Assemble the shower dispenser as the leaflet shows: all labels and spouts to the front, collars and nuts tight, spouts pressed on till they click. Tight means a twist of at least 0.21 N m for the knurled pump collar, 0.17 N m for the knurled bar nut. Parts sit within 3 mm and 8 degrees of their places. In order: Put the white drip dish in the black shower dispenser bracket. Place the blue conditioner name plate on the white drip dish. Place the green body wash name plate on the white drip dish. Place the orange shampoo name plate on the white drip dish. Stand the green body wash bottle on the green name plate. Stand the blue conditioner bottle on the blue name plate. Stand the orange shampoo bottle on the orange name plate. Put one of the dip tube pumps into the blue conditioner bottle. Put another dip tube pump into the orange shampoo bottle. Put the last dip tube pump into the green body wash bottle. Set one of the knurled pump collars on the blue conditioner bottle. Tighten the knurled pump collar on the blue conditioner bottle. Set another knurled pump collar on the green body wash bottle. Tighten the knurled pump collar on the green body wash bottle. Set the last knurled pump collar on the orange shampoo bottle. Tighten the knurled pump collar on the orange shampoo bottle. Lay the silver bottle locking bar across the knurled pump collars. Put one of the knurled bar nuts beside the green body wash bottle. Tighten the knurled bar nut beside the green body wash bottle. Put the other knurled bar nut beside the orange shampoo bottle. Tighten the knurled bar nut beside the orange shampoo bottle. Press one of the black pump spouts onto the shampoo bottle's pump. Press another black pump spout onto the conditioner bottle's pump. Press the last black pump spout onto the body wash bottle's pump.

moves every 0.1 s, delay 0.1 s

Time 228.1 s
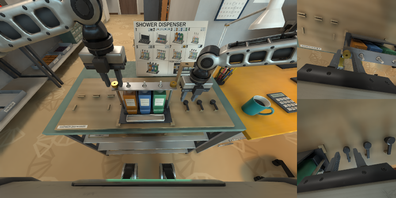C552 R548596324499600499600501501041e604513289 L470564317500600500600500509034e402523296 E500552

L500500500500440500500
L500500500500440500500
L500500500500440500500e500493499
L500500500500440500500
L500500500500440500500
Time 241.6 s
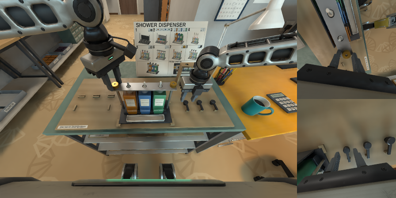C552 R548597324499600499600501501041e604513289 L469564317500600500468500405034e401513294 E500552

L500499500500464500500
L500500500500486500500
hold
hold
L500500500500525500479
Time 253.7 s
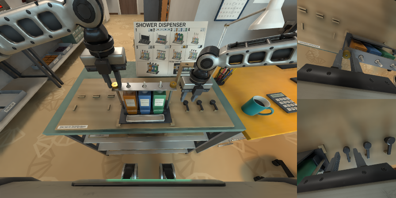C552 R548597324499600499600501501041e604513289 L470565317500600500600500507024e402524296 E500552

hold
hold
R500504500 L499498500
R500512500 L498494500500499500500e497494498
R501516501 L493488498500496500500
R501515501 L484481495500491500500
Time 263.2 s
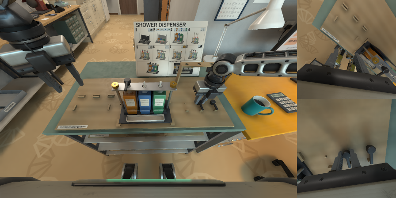C552 R565603325500600499600500502022e613519280 L439555307500600500588500548050e380521272 E500552

R499489500
R493478499
R485469497
R476461496
R469456494
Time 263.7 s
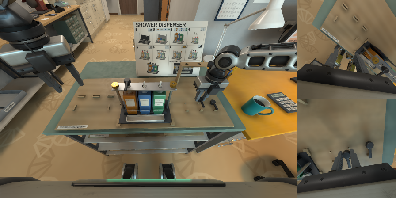C552 R561593324500600500600500502022e612514280 L439555307500600500588500548050e380521272 E500552

R464453493e483475511
R462453493e480473512
R462454494e477474512
R462456493
R458461493
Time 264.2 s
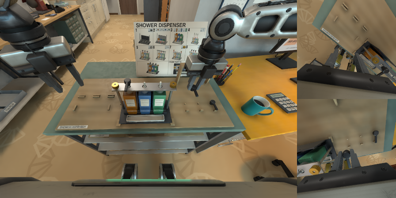C552 R542568321500600500600500502022e602501286 L439556307500600500588500548050e380522272 E500552

R453467494
R448474494e458480517
R444480495e454482516
R443487496e451487516
R445493498e451492514
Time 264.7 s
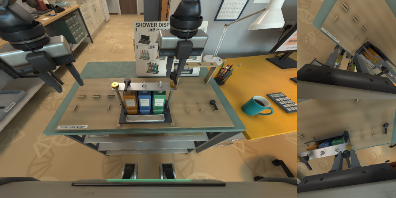C552 R515553318501600499600499502022e580491295 L439555307500600500588500548050e380521272 E500552

R454503500
R465510501
R481512502
R493511501
hold
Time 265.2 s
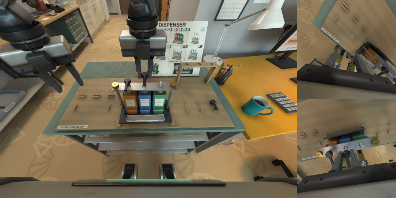C552 R497556318500600499600500502022e566493299 L439555307500600500588500548050e380521272 E500552

R500503500
hold
R500500500
hold
R500500500
R501501499
R501503499501501500500
R501504499
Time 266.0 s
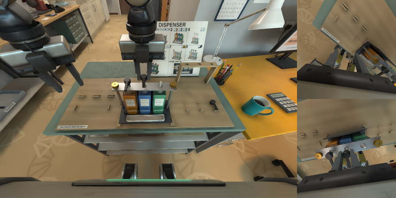C552 R497557318500600500600500502022e566493299 L439555307500600500588500548050e380521272 E500552

R500505500
R500506500
R500506500
R500506500
R500506500
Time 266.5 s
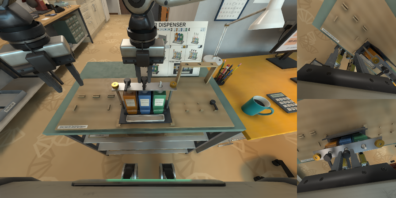C552 R497560318500600500600500501022e566494300 L439555307500600500588500548050e380521272 E500552

R500506500
R500508500
R500509500
hold
R501509500
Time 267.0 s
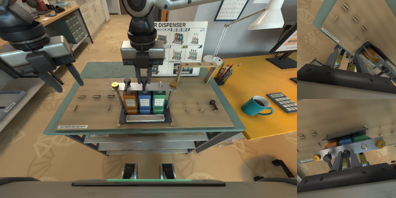C552 R497561318500600501600500501022e566494300 L439555307500600501588500548050e380522272 E500552

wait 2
R500504500
R500500500500500500511
R500499500
hold
R500499500
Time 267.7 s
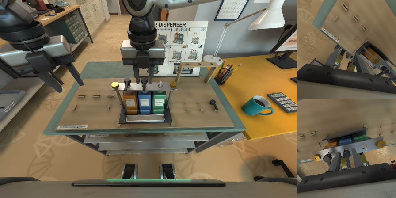C552 R497560318500600501600500501033e566494300 L439555307500600500588500548050e380521272 E500552

R500499501
R502494501
R506489501
R516483506e513491493
R528481512500500499506
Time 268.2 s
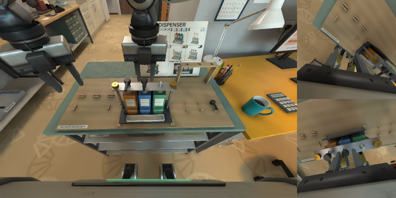C552 R498557319499600501600501501033e567493299 L439555307500600500588500548050e380521272 E500552

R542486518499500499500
R551495521
R555508517499500500500
R555519509e542513487
R554528503e541515484
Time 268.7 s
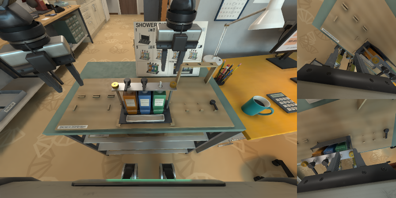C552 R523555327500600500600500501039e584495294 L439555307500600500588500548050e380522272 E500552

R554533500e540518482
R554536498e539521480
R555535497
R554535497
R554535498
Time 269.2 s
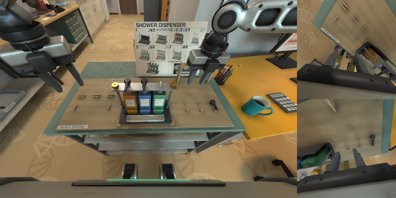C552 R555575326500600500600500501039e610508281 L439555307500600500588500548050e380522272 E500552

R554535498
R553535498e522517474
R546533498
R537530499 L500500500
R524523499
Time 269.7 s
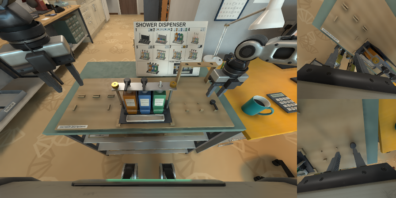C552 R578591325500600500600500501039e619516270 L439555307500600500588500548050e380521272 E500552

R512515499
R503507500
hold
hold
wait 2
R500508500499499500500
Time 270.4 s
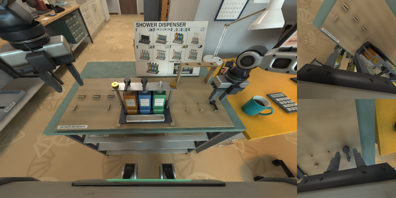C552 R583596325500600500600500501039e621519268 L439555307500600500588500548050e380521272 E500552

R500517501
R500518501
R500513501500499500500
R500506500
R500502500500500500472
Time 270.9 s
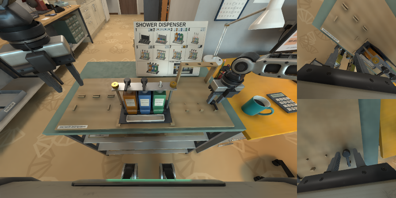C552 R583603325500600499600500502039e620521271 L439555307500600500588500548050e380521272 E500552

hold
hold
hold
R500499500
R499495500
R498489500
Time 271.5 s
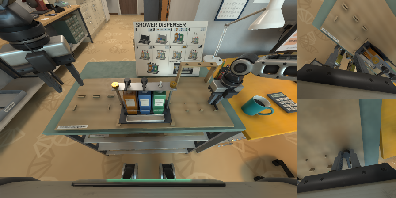C552 R583603325500600499600500502022e620521270 L439555307500600500588500548050e380521272 E500552

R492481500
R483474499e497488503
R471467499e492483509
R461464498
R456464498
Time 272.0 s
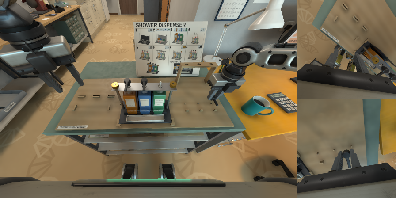C552 R574590325500600499600500502022e617514273 L439555307500600500588500548050e380522272 E500552

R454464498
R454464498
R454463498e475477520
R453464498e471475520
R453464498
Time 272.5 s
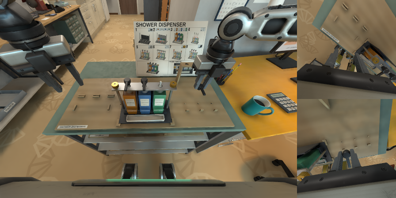C552 R549570324501600499600499502023e605503284 L439555307500600500588500548050e380521272 E500552

R452467496
R451470494
R449476491e463481515
R450482489e462482513
R458493490
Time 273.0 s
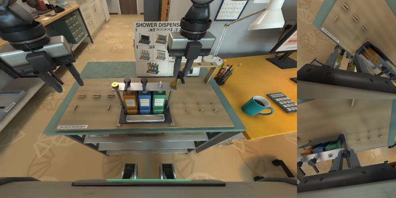C552 R523555321501600499600499502022e586493293 L439555307500600500588500548050e380521272 E500552

R469503492
R482509495
R493509498
R499506500
hold
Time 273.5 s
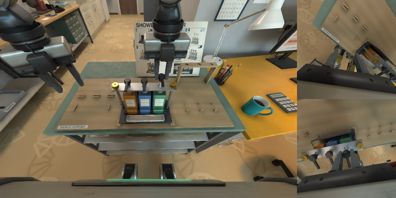C552 R511557318500600499600500502022e579493296 L439556307500600500588500548050e380522272 E500552

R500501500501500500500
hold
hold
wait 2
R501501501
R501503501
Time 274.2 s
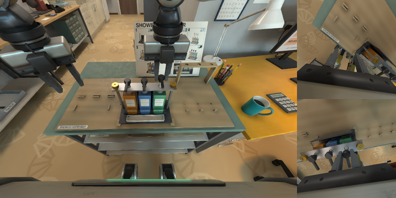C552 R511557318500600499600500502022e579493296 L439556307500600500588500548050e380522272 E500552

R500504500
R500505500
R500506500
R500506500
R500506500
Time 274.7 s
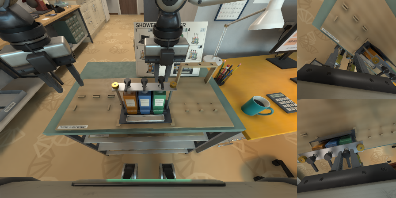C552 R512560318500600500600500502022e579495297 L439556307500600500588500548050e380522272 E500552

R500506499
R500506500
R500508500
R500509500
R501509500500500500500
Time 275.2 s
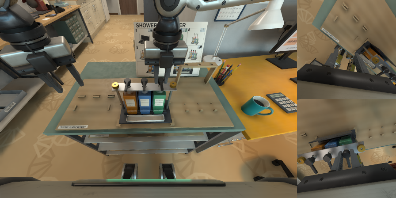C552 R511561318500600500600500502022e579495297 L439556307500600501588500548050e380522272 E500552

R500500501
R500500500
hold
hold
hold
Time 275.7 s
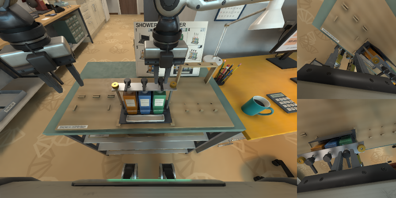C552 R511561318500600500600500502022e579495297 L439556307500600500588500548050e380522272 E500552

hold
R501500500500500500511
hold
hold
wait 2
R501495501
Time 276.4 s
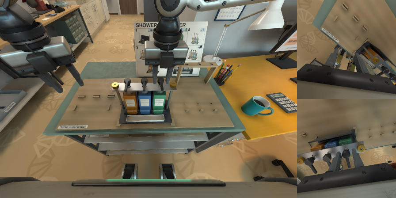C552 R512561318500600499600500502033e580495297 L439556307500600500588500548050e380522272 E500552

R504490501
R513484503
R525482506500500500516
R538484511
R547490514e534503483
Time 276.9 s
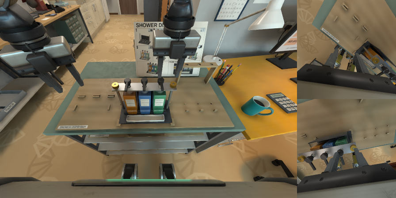C552 R519554320500600500600500502049e585494294 L439556307500600500588500548050e380522272 E500552

R551496515e535506481
R552502514e533510481
R550506512e530513482
R546508510e527513483
R534508507e519510487
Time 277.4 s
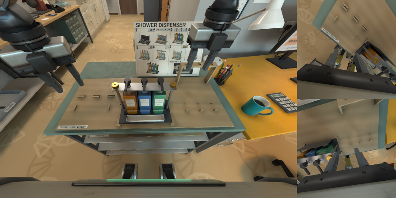C552 R546554327500600500600500502049e602498284 L439556307500600500588500548050e380522272 E500552

R522506505
R510502503
R503500501
hold
hold
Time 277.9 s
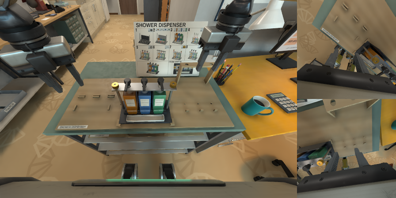C552 R554556329500600500600500502049e608502281 L439555307500600500588500548050e380522272 E500552

hold
R500500500
hold
hold
hold
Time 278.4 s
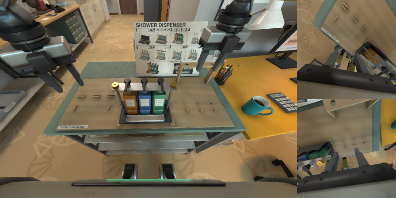C552 R554556329500600500600500502049e608502281 L439555307500600500588500548050e380522272 E500552

done
